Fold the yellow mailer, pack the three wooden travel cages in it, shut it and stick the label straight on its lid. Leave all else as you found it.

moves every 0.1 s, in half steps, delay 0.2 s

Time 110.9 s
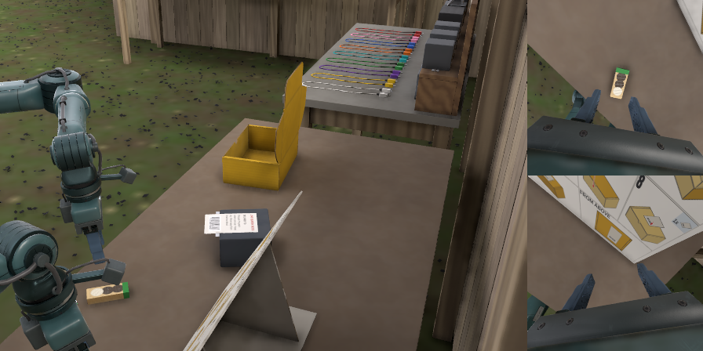C528 R441657384520597510553498415076e375608327 L420670470508600502528500404051e390611539

R543532403506494498508e476508495 Le500504497
R548536407508496497500
R553540411509496496508
R564542418512498493500
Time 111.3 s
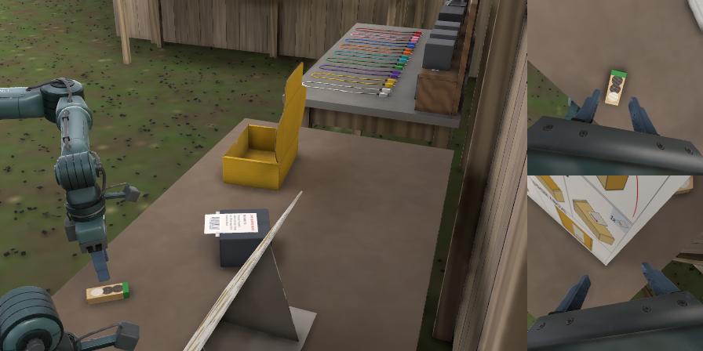C528 R450664364519597516557502418091e370609326 L421675469508600503528501404051e391613538

R572540426514500492500
R586532441512502489500
R599522456511504484500
R610508480508508484500
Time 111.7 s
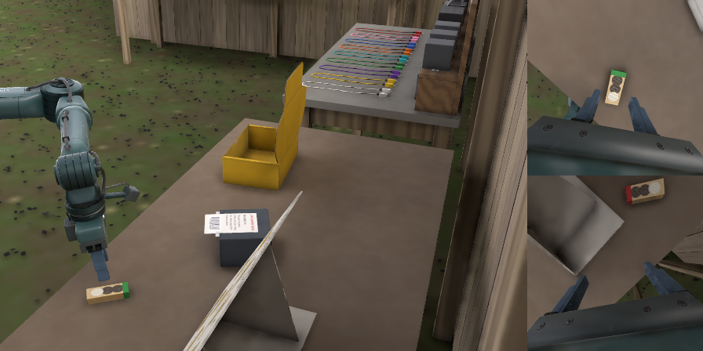C528 R465672348524594525558507419099e378609328 L421674469508600503528500404051e391613538

R616496501505510484500
R616490526501510484500
R610494538498510487500
R589510539497508490500e572500546
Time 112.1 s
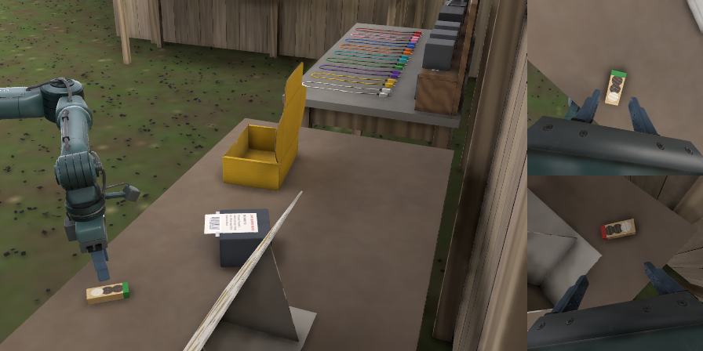C528 R488673346536589527553504415099e395609335 L421674469508600503528500404051e391613538

R562524533498506494500e554504542
R534516522
L500500500
R501500502500500497500
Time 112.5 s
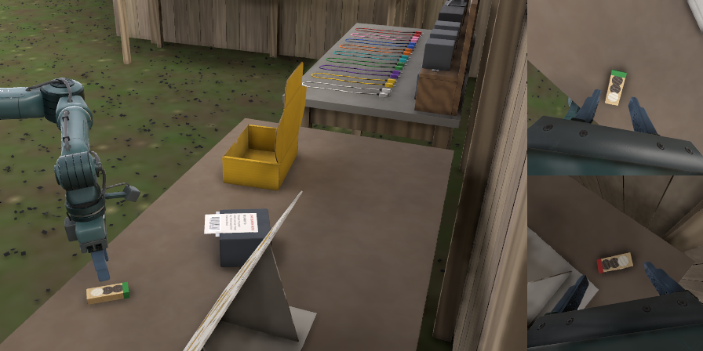C528 R502676352541588524549501413099e406610344 L421674469508600503528500404051e391613538

hold
R501500502
hold
hold
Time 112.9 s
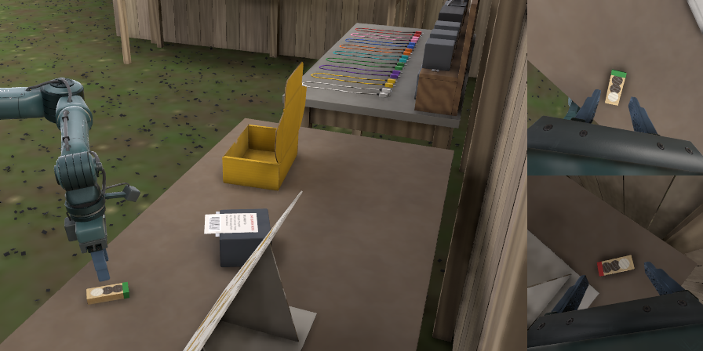C528 R502676352543587524549500413099e406610344 L421675469508600503528500404051e391613538

hold
R501500502
hold
hold
hold
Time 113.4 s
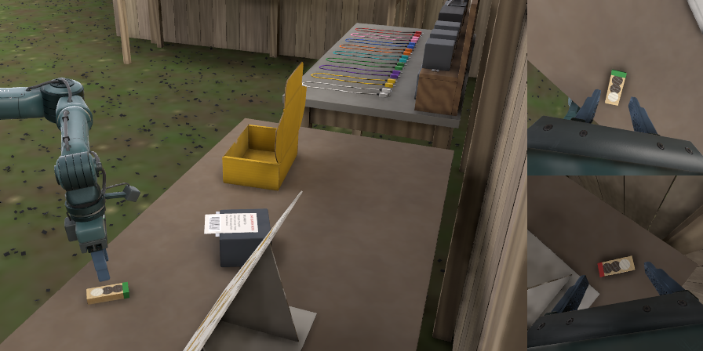C528 R503676353542587524549500413099e406610344 L421675469508600503528500404051e391613538

R505514504 L500516500
R512532506 L500534500
R518550511498498501500 L500550500
R520554513500498500495 L500556500497500500493
R516544511 L501546502
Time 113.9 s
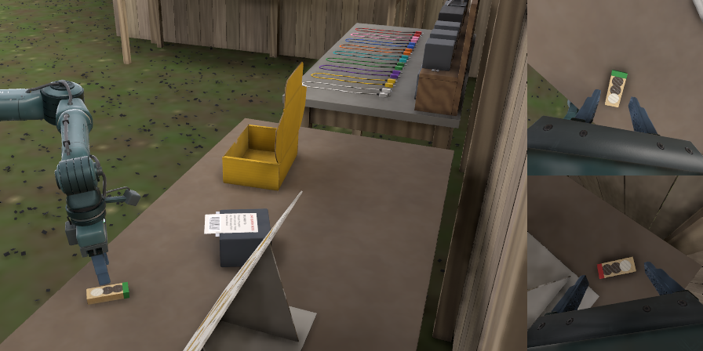C528 R504679353542587524549500413099e408612346 L421678469508600503528501404051e391615538

R512526506500500500485 L503530500500500500479
R507512502 L502514499
R504506502500500500489 L500508500
R501504502 L500506500
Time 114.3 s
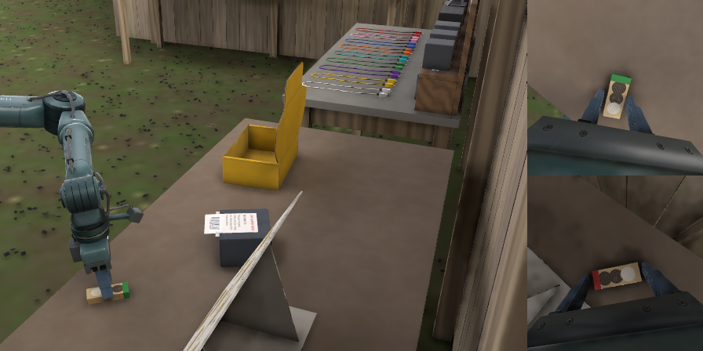C528 R507688355542587525550500414086e413617351 L421687469508600502528500404035e390620537

R501506502 L500508500
L500506500
L500500500
R501504502 L500484500
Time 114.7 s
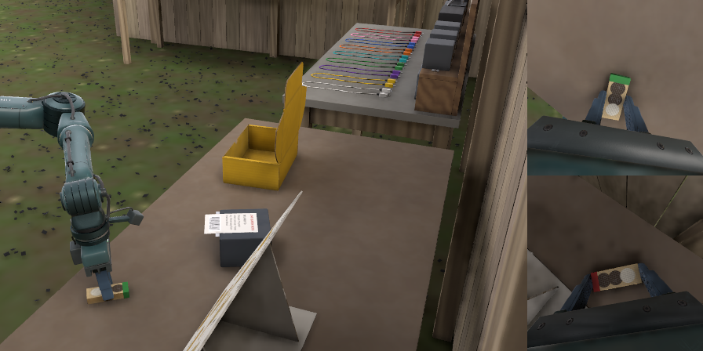C528 R508688355542587525550500414079e414618352 L421688469509600502528500404032e390621537

R501500502 L500462503e502474506
R500482500 L502434516e499458518
R492460496 L502418533500498500500e490452537
R470436487505500504500 L503424560500498497500e479458553
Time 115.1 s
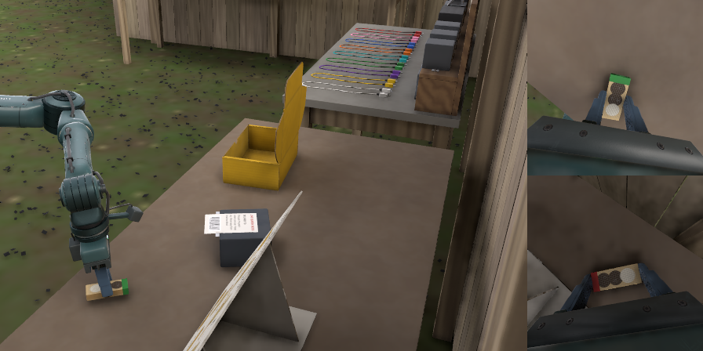C528 R508688356542587525550500414079e413617352 L421683469508600502528500404032e390616539

R447428479512498506500 L501440582e467468569
R423438473517496510500 L503456595500498497500e459472575
R403460473520494513500 L504464599
R393470477516494515500 L505466601502498499500
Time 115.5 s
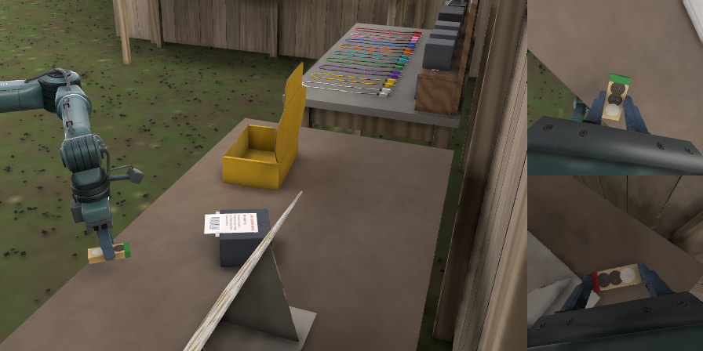C528 R500675353539587530551506414079e403611342 L422668483510599502529499404032e384609552

R389474485513492518500 L505468601502498499500
R389472498509488518500 L505470601502498499500
R390470510504484519500 L504468602502498499500
R393466524496482518500 L504470602502496496500e443480547
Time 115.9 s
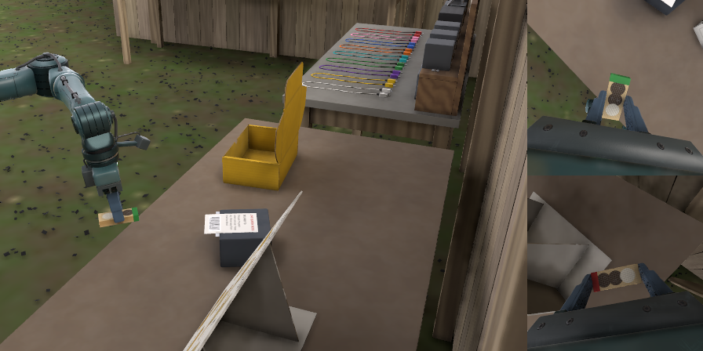C528 R478669348528587540553521418079e386609331 L423661505511599503530499405032e372606566

R400462540490480517500 L506470598
R411460558488478517500e460502490 L505474584
R425462570485476514500e478504494 L502480566502498499500
R442466583486476508500e496502498 L502488536
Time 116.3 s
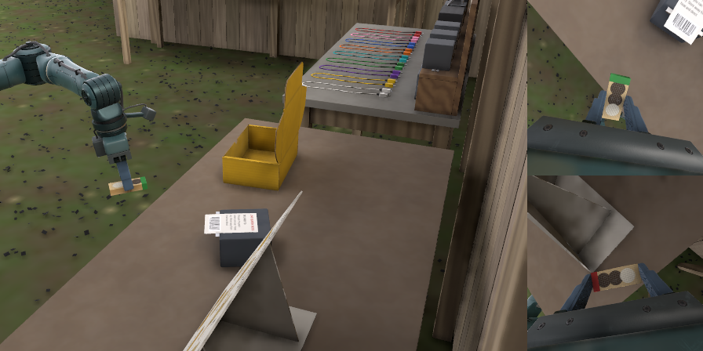C528 R456661355512591539561525424079e374608327 L424655525513599504532499405032e361603575

R456470595488476504500e512498503
R472476603490476500500e532496509
R487482607492476496500
R501488609496478491500 L500502500
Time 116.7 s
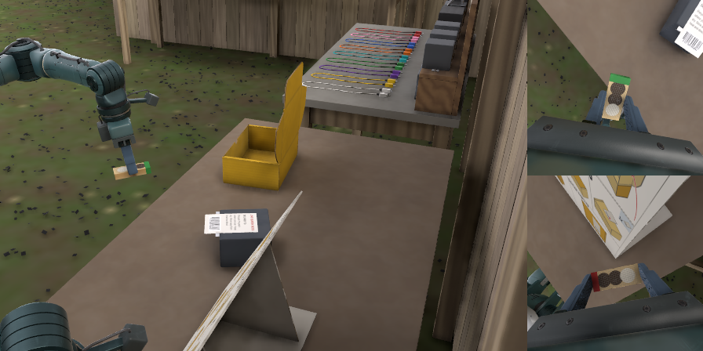C528 R444654373501595531572521433079e375608327 L424652532514599504533500405032e358602577

R510492610499480488500
R518496611502480486500
R524500609504480485500e568492534
R528502609505482484500e570488540 Le500498500
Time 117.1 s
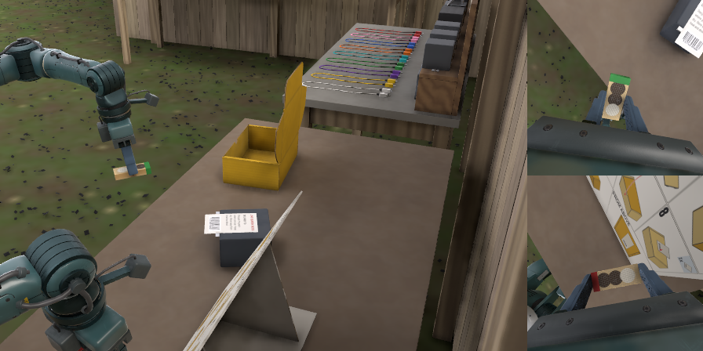C528 R445652396503596528583513445079e388607332 L424653532513599504533500406032e358602577

R531502609505482484500e569488546
R534504609507482482500
R538506604507484482500
R533506588508486484500
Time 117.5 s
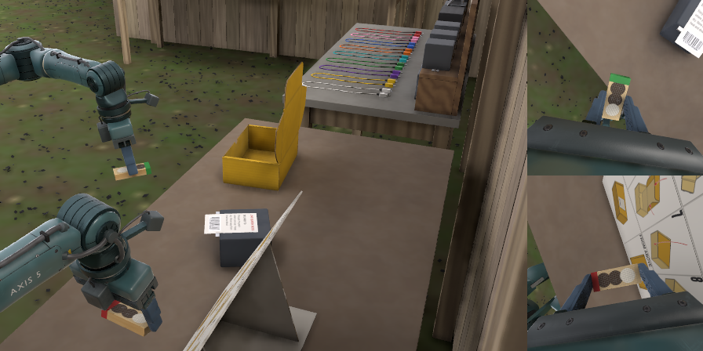C528 R451652419510594532590505458079e404605342 L424653532513599504533500406032e358603577

R526506568506488488500
R516502538
hold
R502500499502500499500
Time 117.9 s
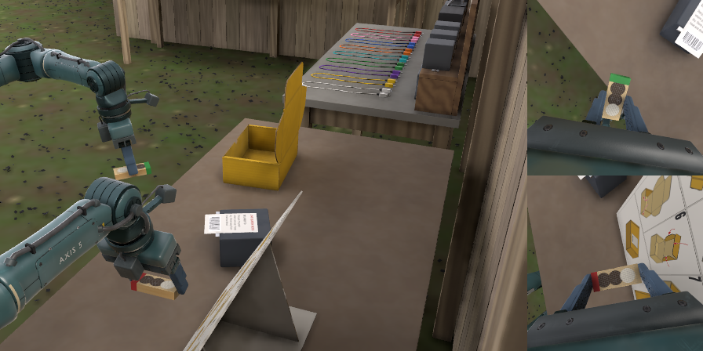C528 R457654436516592537594497467079e413606350 L424653532513599504533500406032e358603577

hold
hold
hold
hold
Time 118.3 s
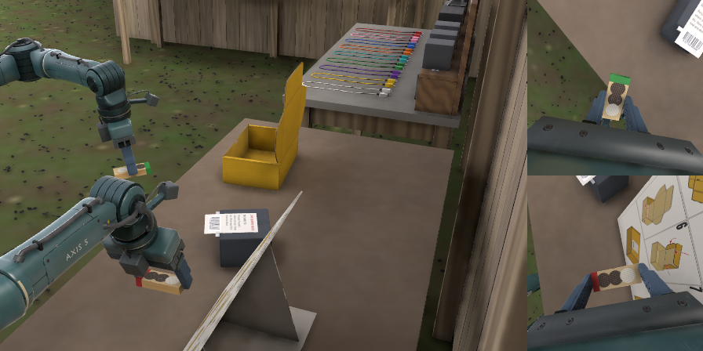C528 R457654437516591538594497467079e412606350 L424653532513599504533500406032e358603577

R499500498
hold
R500500497
hold
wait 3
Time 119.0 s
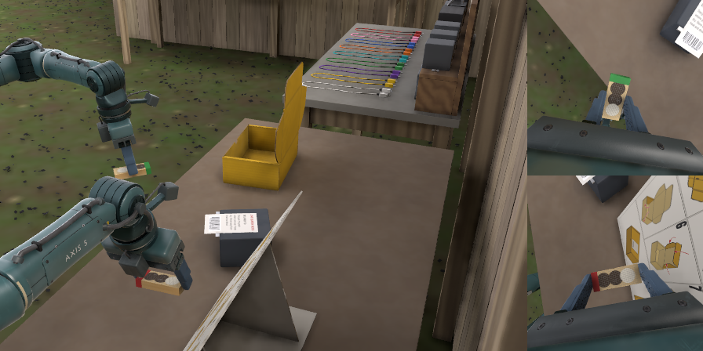C528 R457654436516591538594497467079e412606350 L424653532513599504533500406032e358603577

B501502499
B501504498
B502506497
R498500501 B502508496
B503510495
B504512494
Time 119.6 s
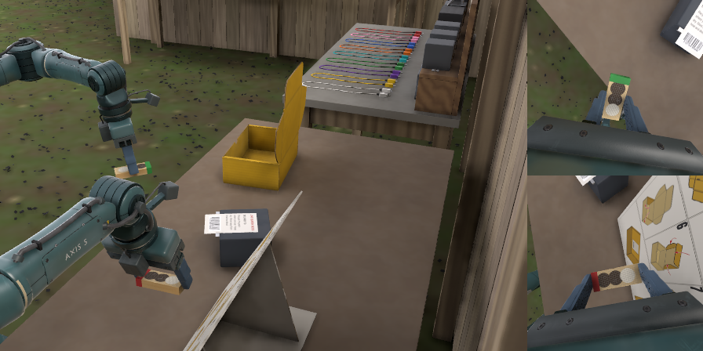C528 R457654437516591538594497466079e411606351 L425653533514599504532500405032e359603579

B504514494
B505516493
B505518491
B506519490
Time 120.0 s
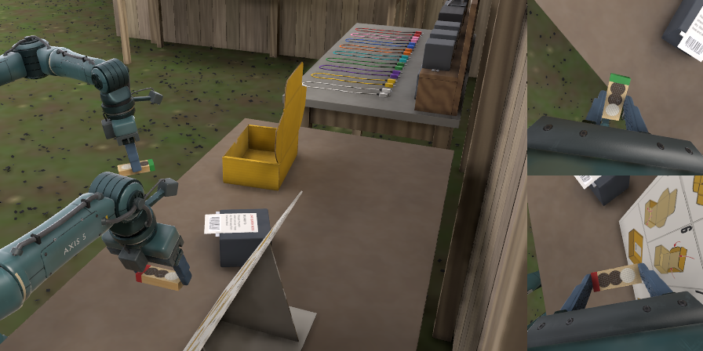C528 R457654440517591537594497465079e410606354 L426653536514599504531500405032e361603583

B506521490
B507523489
B508525488
B508526487
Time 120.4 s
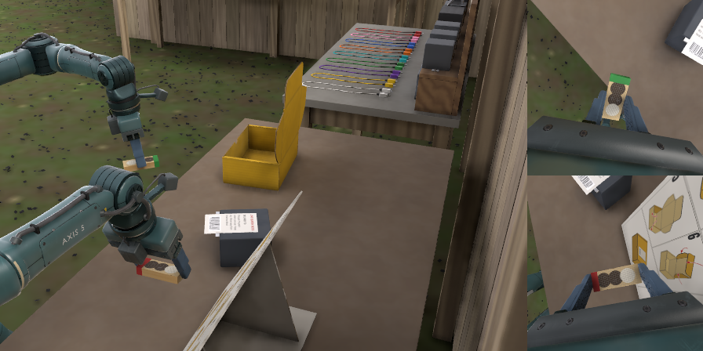C528 R456654446518591537592497462079e406606362 L428653543514599504528500404032e365603592

B509527487
B509529486
B510531485
B510532484
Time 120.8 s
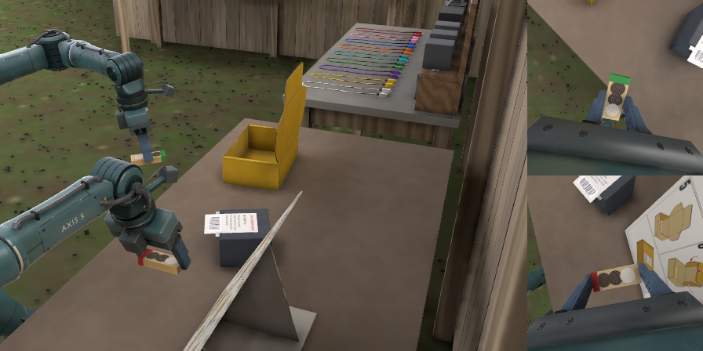C528 R455654452519591536591497459079e403606369 L431653549514599503524500403032e369603600

B510533484
B511534483
B511536482
B512537482
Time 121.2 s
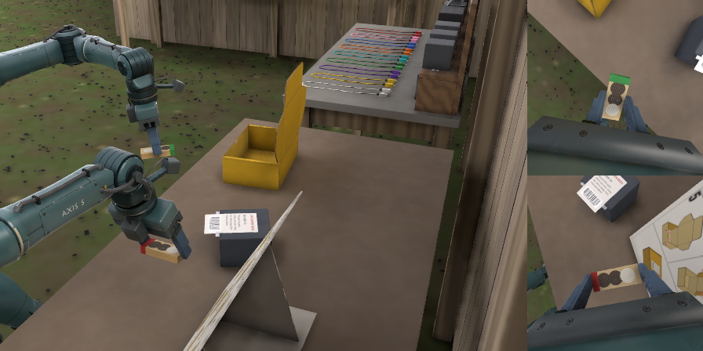C528 R455654461521591535589497454079e398606383 L436653560514599503519500402032e377603615

B512538482
B512538482
B512539481
B512540480
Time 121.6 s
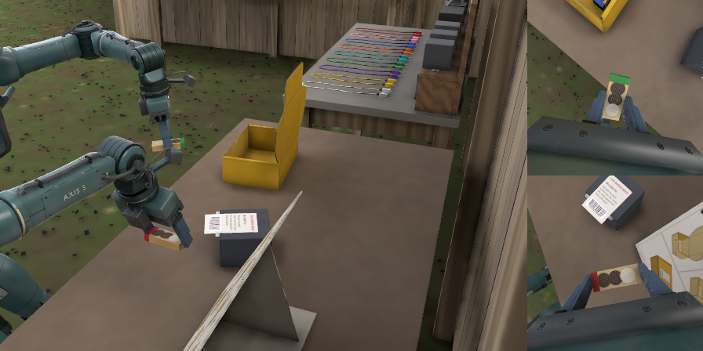C528 R455654470523591534586497450079e394606396 L441653570514599502514500401032e386603629

B513540480
B513540480
B513541480
B513542480
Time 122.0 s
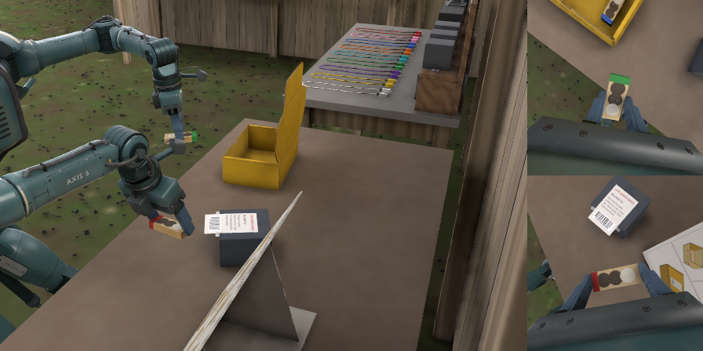C528 R455654481525591533583497445079e390606409 L447653581514599501508500400032e396603643

B513542480
B513541480
B513541480
B513541480
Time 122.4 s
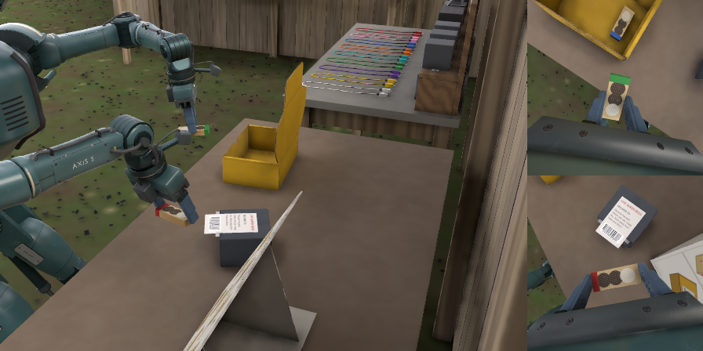C528 R457654491527591531580497440079e387606424 L455653592514599500502500400032e407603657

B513542479
B513541480
B513540480
B513540481
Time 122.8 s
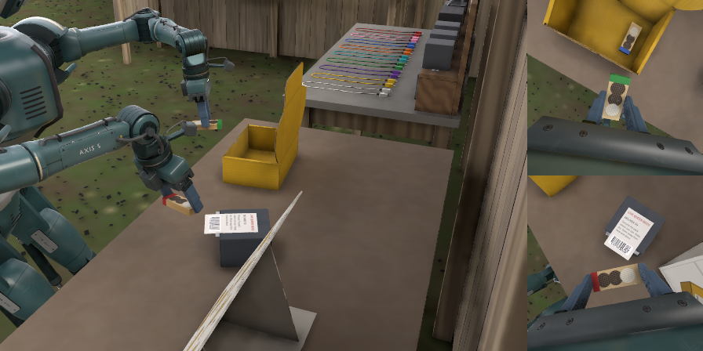C528 R458654502529591529576497435079e385606439 L463653603514599499496500400032e419603670

B513540481
B512539481
B512537481
B512536482
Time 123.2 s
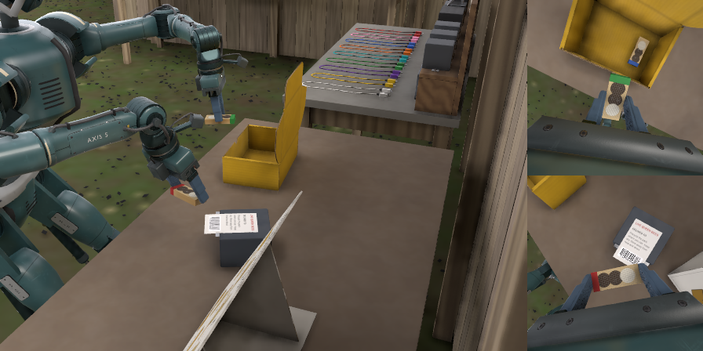C528 R461654512530591528572497431079e384606453 L471653612514599498491500400032e431603682

B511536483
B511535483
B510534483
B510532484
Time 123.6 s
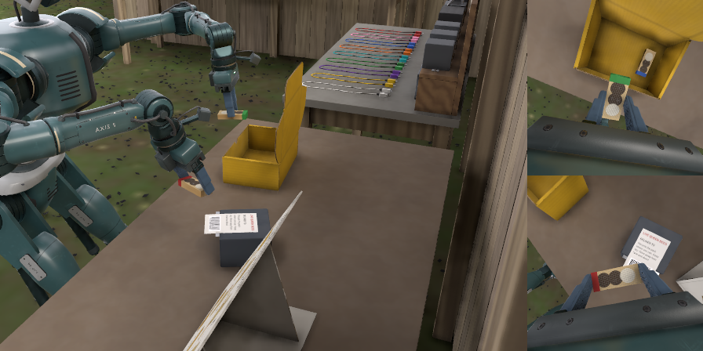C528 R464654521532591526568497427079e384606466 L479653621514599498485500401032e443603692

B510531485
B510530486
B509529486
B508527487
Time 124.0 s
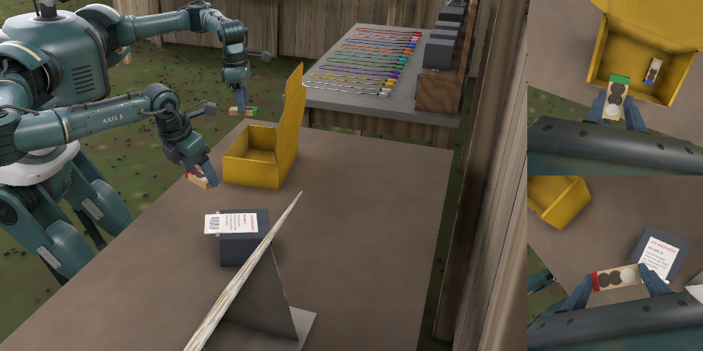C528 R467654528533591525565497424079e384606477 L486653627514599497481500402032e453603700

B507525488
B507523489
B507522489
B506520490
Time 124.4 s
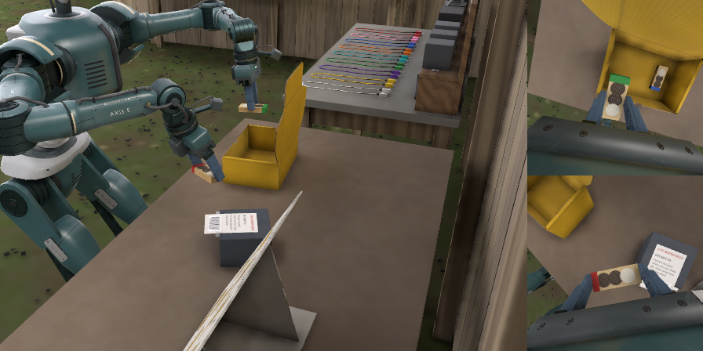C528 R469654534534591523562497422079e385606485 L492653632514599497477500403032e460603706

B506518491
B505516492
B504515493
B504513494
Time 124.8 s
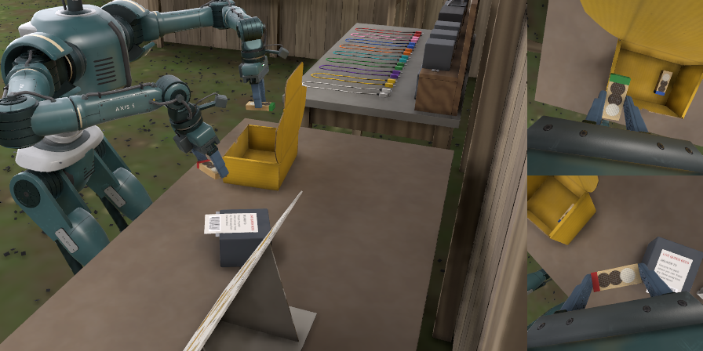C528 R471654539535591522560497420079e385606493 L497653637514599496474500403032e469603711

B503511495
B503508496
B502506497
B501504497
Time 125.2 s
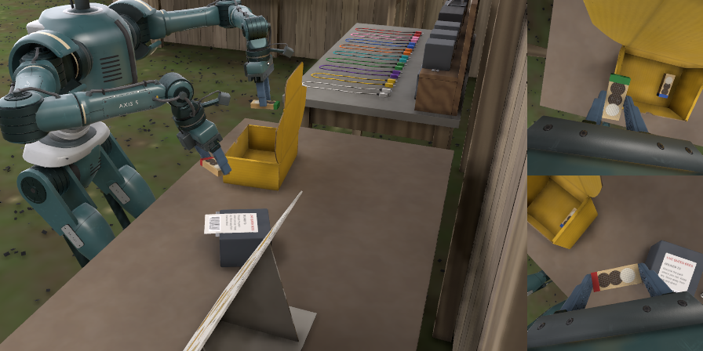C528 R473654542535591522558497419079e386606497 L501653639513599496473500404032e473603714

B500503498
hold
hold
hold
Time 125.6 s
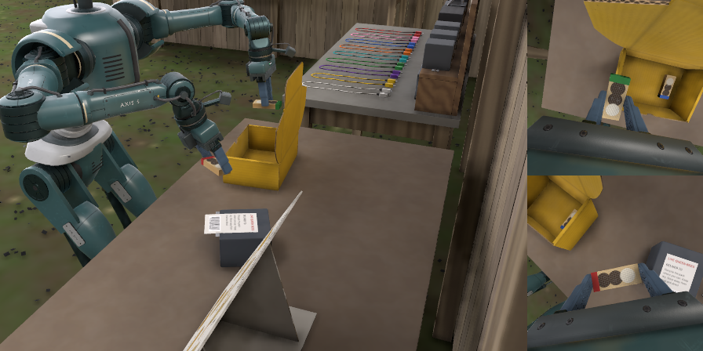C528 R473654543535591521558497418079e386606498 L501653640514599496472500404032e474603715

R511498524500494500500 L499474498
R521496552500486500500 L498450497
R524500579501478502500 L498440497
R522506596501474502500 L497444500
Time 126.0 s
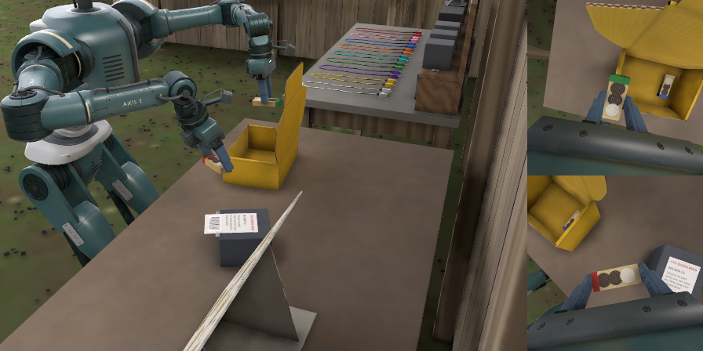C528 R475653548534591523562497421079e390606499 L501648640514599496472500404032e474601714

R514512606500472503500e574498530 L497464500
R510516607501470504500e576498536
R507518607499470506500e574500540
R508518604499470506500e577506547
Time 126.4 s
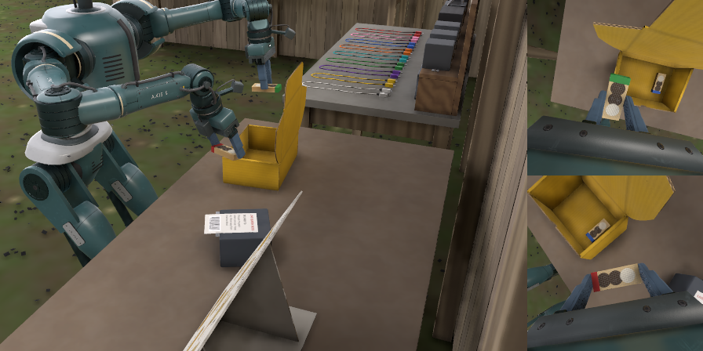C528 R478656569526592529576499435079e406606506 L501640639514599496472500404032e474597713

R512518603499470506500e575506554
R519514603500470503500
R533512598497470502500
R551504589497472502500
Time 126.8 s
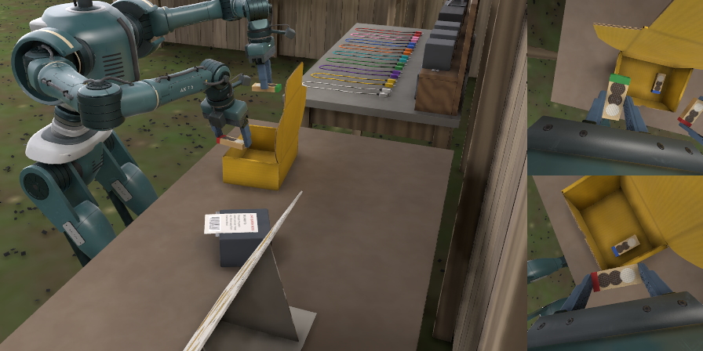C528 R480659589517593533587502451079e418606514 L501640639514599496472500404032e474597713

R568504574497476500500
R576510558496480498500
R561526542498488497500
R540538527498494497500
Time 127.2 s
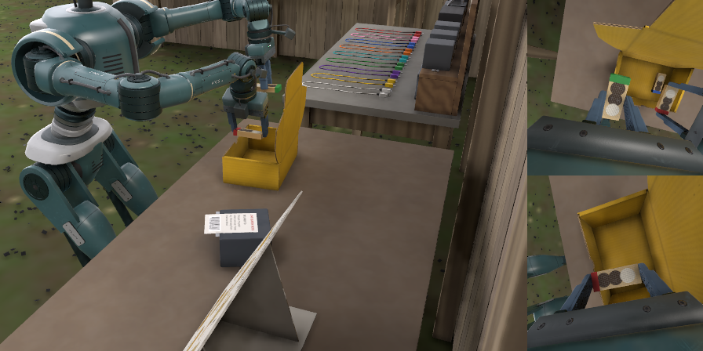C528 R494661608508594533596502471079e437609536 L501640639514599496472500404032e474597713

R518528511e511504522
R507510502e501498504
hold
hold
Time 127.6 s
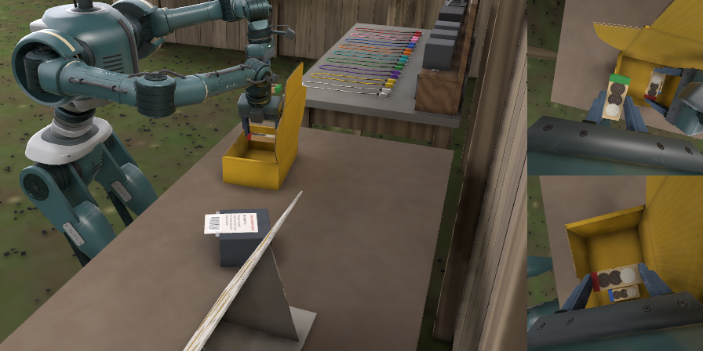C528 R499666612509594532597500474079e440611542 L501640639514599496472500404032e474597713

hold
hold
R499524498
R497554500
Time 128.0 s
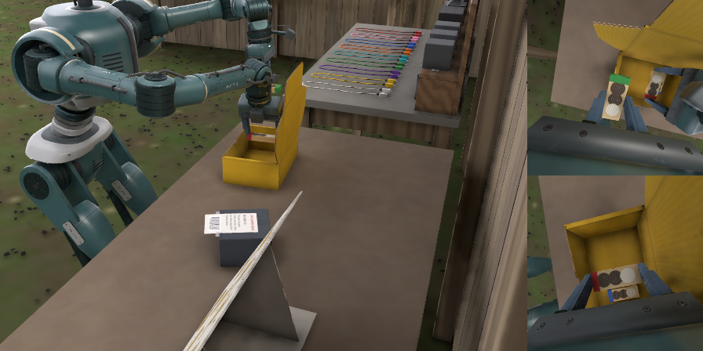C528 R499666612509594532596500474079e440611542 L501640639514599496472500404032e474597714

R497582500
R497590500500502500500
R497574500
R499546498e499518506
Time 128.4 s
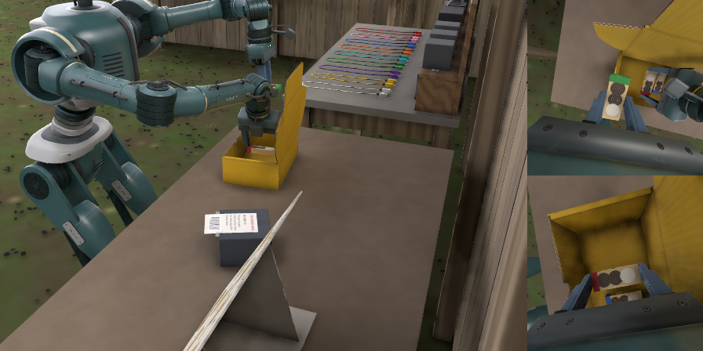C528 R499681612509594532596500473079e440619543 L501640639514599496472500404032e474597714

R500522500
R500512500500500500512 L500500500
hold
R501502502
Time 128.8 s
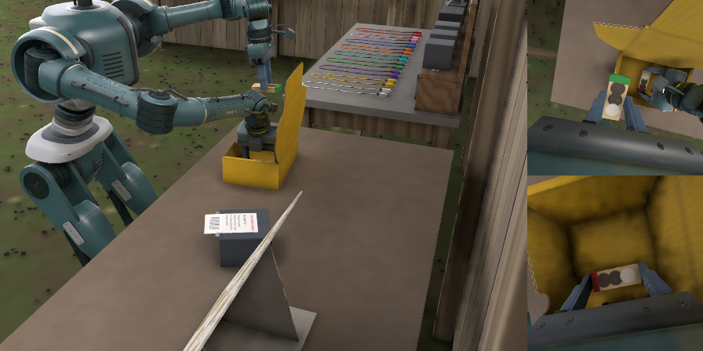C528 R498688611509594532596500473082e439622543 L501640639514599496472500404032e474597714

R500492500
R500486500
R500474500
R500456500
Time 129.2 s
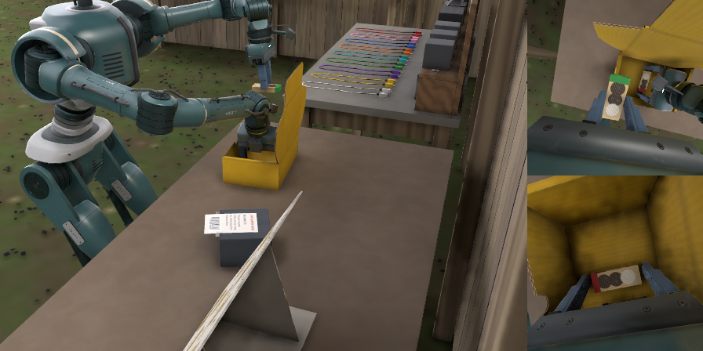C528 R498687611509594532596500473091e440622544 L501640639514599496472500404032e474597714

R500432500
R499412498500500500480
R493406488e493448478
R484408475501500502473e489446468 L500502497
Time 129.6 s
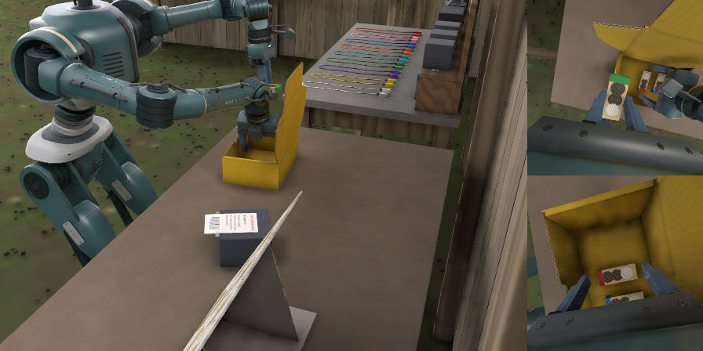C528 R499674611509594532596500473088e440615542 L501640639514599496472500404032e474597713

R479416456 L500518487501500502500
R478426444501498502482 L501536477502500503500
R481428434503498500500 L501552464501500504500
R480432430504500502492 L499566458502498506500
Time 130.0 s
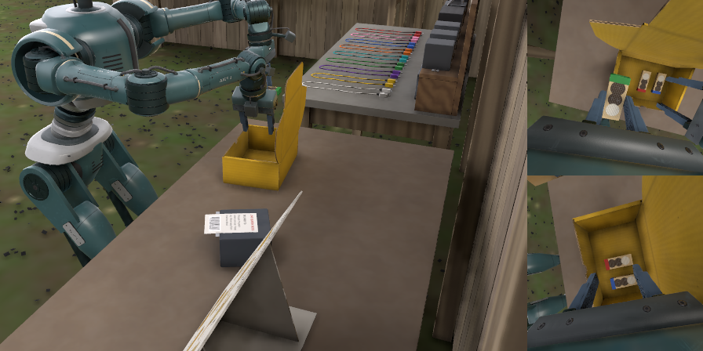C528 R495656603509594533596500473053e436606533 L501644637512599497472500404032e475599711

R484434428 L499574456502498506500e515522459
R491436427501500502497 L502574459e513528460
R500442423501500502500 L501564472e510528473
R510446420501500502500 L501552482500500500500
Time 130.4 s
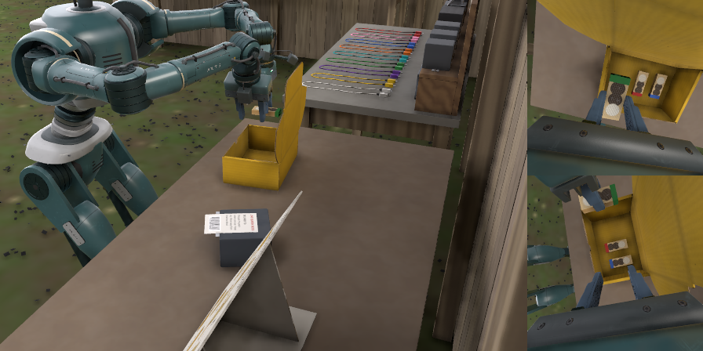C528 R491641588508593535596502473042e428600523 L501658628509600498473500404032e478604702

R519450418502500503500 L501530492
R532454422
R552468432501500502500
R563486448501500502500
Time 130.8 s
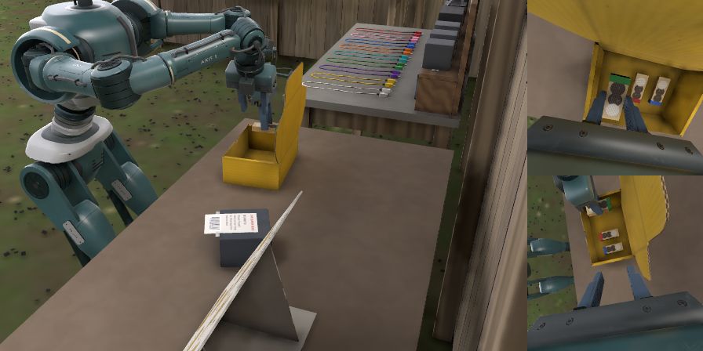C528 R496630571507593536596503473042e425597521 L501665625509600498473500404032e478608700

R555514474
R536532495
R518528504
hold
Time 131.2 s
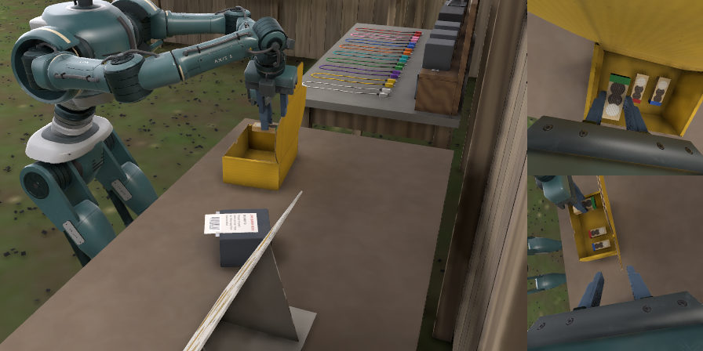C528 R506631564506593537596505473042e431597528 L501665626509600498473500404032e478608700

hold
hold
L500518500
L499538498
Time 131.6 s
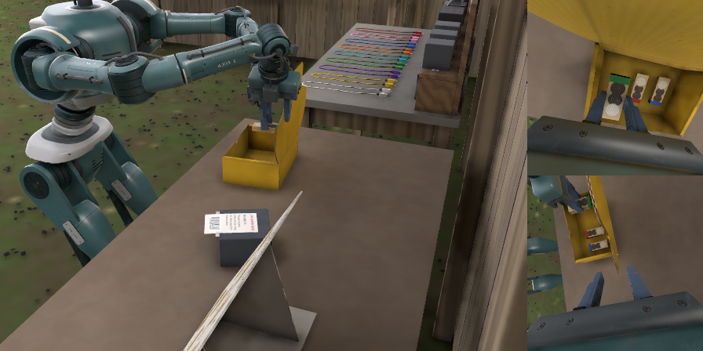C528 R507633564506593537596504473042e432598528 L501665626509600498473500404032e478608700

L499556496
L499566496498498501500
L499572498
L499570498e500526490
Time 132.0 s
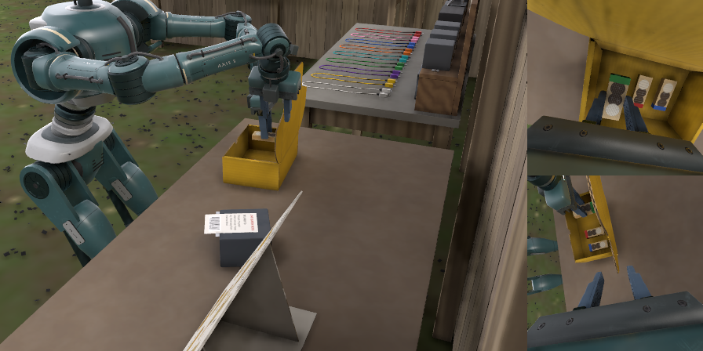C528 R507633564506593537596504473042e432598528 L501676625508600498473500404032e478613699

Re497496500 L500552497e500518490
L500532497
L500518500500500500500
L498512501500500500511
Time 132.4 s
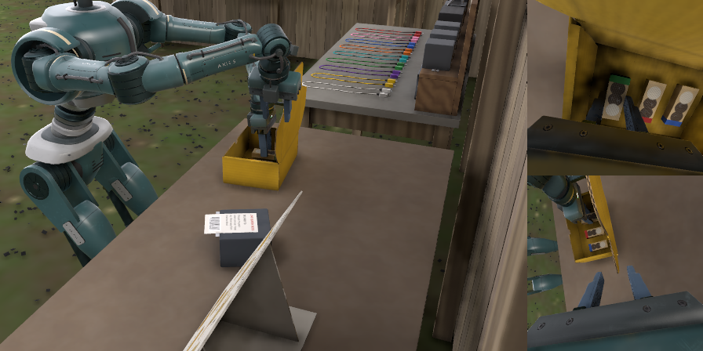C528 R507633564506593537596504473042e432597528 L501687624508600497474499404032e478618698

hold
L501502502
L501492502
L500486500
